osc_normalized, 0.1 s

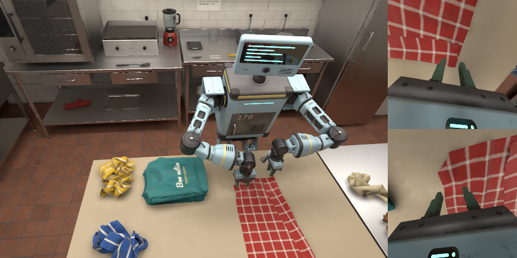R 403 -111 885, 1 0 -100, -1 100 0, 48. L 348 68 917, 1 0 -100, -100 0 -1, 32. Base. Camera 1150 -498 2004, -74 10 -67, 11 99 3

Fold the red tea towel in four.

[0.004, 0.000, -0.028, 0.000, 0.000, 0.000, 0.13, 0.000, 0.000, 0.000, 0.000, 0.000, 0.000, 0.42, 0.000, 0.000, 0.000]
